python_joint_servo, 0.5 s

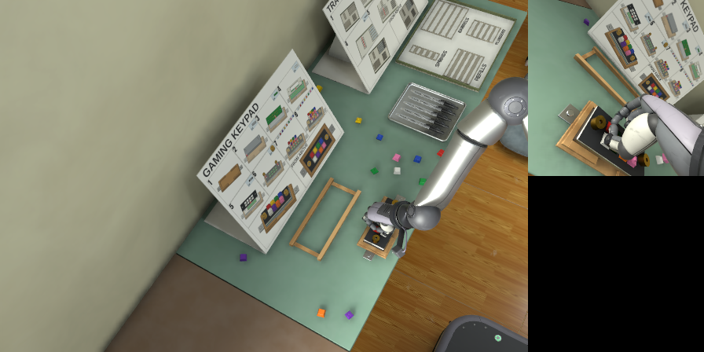R joints 124 11 36 116 59 49 -55, 477 -18 29, 1 0 -100, 99 -14 0, 0, tips 13 31 90, 16 44 91, 5 38 52, -8 37 47. Torso joints 745. Base. Camera 273 583 1312, 35 -40 -85, -84 -53 -10
arm.servo_j([2.171, 0.198, 0.636, 2.029, 1.028, 0.857, -0.962])
arm.gripper.move(0.000)
arm.move_thumb(0.013, 0.031, 0.090)
arm.move_index(0.016, 0.044, 0.091)
arm.move_middle(0.005, 0.038, 0.052)
arm.move_ring(-0.008, 0.037, 0.047)
torso.move(0.745)
base.move(0.000, 0.000, 0.000)

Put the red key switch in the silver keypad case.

arm.servo_j([2.242, 0.212, 0.653, 2.054, 1.112, 0.844, -1.030])
arm.gripper.move(0.004)
arm.move_thumb(0.013, 0.027, 0.090)
arm.move_index(0.015, 0.051, 0.091)
arm.move_middle(0.005, 0.038, 0.054)
arm.move_ring(-0.008, 0.036, 0.048)
